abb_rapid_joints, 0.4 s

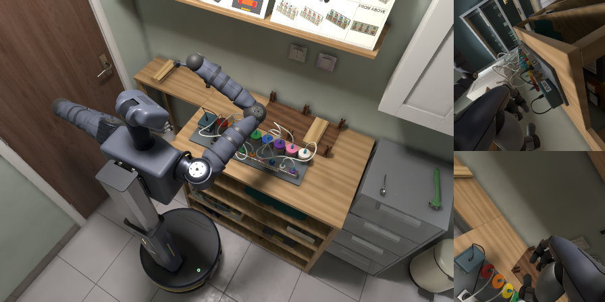R joints 103 17 -61 101 68 -115 59, 495 -36 1265, 3 -17 -99, 99 17 0, 11, tips 17 29 106, 17 65 108, 7 44 74, -10 40 66, -22 39 60. L joints 46 87 -98 135 -101 -27 69, 401 203 972, 97 -16 -17, 16 99 0, 11, tips 17 -29 106, 17 -65 108, 7 -43 74, -10 -40 66, -21 -39 60. Torso joints 724. Base. Camera -391 -619 2204, 50 29 -81, 47 -88 -3
T_ROB_R: MoveAbsJ [103.1,17.3,-61.3,100.8,68.1,-114.9,59.1], vmax, fine, tool0;
T_ROB_R: g_MoveTo 10.9;
T_ROB_R: Set_thumb [17.4,28.6,106.5];
T_ROB_R: Set_index [17.4,65.4,107.6];
T_ROB_R: Set_middle [6.6,43.7,73.6];
T_ROB_R: Set_ring [-10.0,40.4,65.6];
T_ROB_R: Set_little [-21.7,38.7,59.9];
T_ROB_L: MoveAbsJ [46.5,87.0,-98.0,135.1,-100.6,-27.0,68.6], vmax, fine, tool0;
T_ROB_L: g_MoveTo 10.6;
T_ROB_L: Set_thumb [17.4,-28.8,106.4];
T_ROB_L: Set_index [17.4,-65.4,107.7];
T_ROB_L: Set_middle [6.6,-43.4,74.4];
T_ROB_L: Set_ring [-10.0,-40.0,65.9];
T_ROB_L: Set_little [-21.1,-38.7,59.9];
Set_torso [723.6];
Set_base [0.0,0.0,0.0];

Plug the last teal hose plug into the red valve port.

T_ROB_R: MoveAbsJ [106.9,18.5,-63.9,99.4,71.4,-114.0,63.4], vmax, fine, tool0;
T_ROB_R: Set_thumb [17.3,28.2,106.5];
T_ROB_R: Set_index [17.5,65.5,107.5];
T_ROB_R: Set_middle [6.6,43.6,73.5];
T_ROB_R: Set_ring [-10.0,40.4,65.4];
T_ROB_R: Set_little [-21.1,39.1,59.6];
T_ROB_L: MoveAbsJ [46.5,87.0,-98.0,135.0,-100.7,-27.0,68.6], vmax, fine, tool0;
T_ROB_L: g_MoveTo 10.8;
T_ROB_L: Set_thumb [17.2,-28.2,106.6];
T_ROB_L: Set_index [17.4,-65.4,108.2];
T_ROB_L: Set_middle [6.5,-43.5,73.7];
T_ROB_L: Set_ring [-10.1,-39.9,65.7];
T_ROB_L: Set_little [-21.2,-39.2,59.6];
